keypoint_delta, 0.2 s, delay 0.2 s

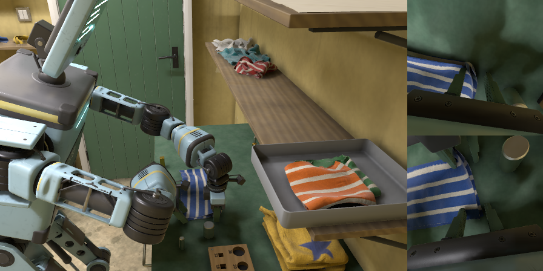R -69 780 879, 46 88 12, 6 10 -99, 38. L 44 783 888, -1 100 6, 5 6 -100, 38. Base. Camera 1600, 0 47 88, 100 0 0

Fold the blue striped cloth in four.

R501504500 L498505500 B500500500
